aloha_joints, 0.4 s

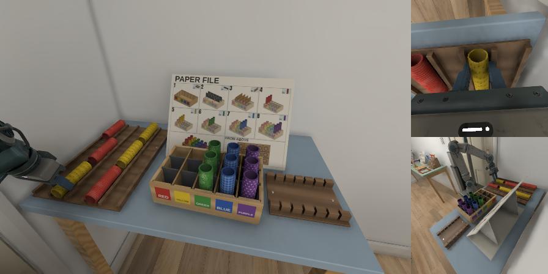R joints -50 -15 -5 134 -20 46 50, 330 190 26, 36 4 -93, -12 99 0, 32. Torso joints 230. Camera 95 -320 427, 80 26 -54, 30 -95 -1
[-0.874, -0.263, -0.095, 2.338, -0.349, 0.801, 0.872, 0.29, 0.230]

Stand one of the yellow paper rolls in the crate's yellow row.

[-0.875, -0.271, -0.093, 2.320, -0.342, 0.827, 0.863, 0.22, 0.230]
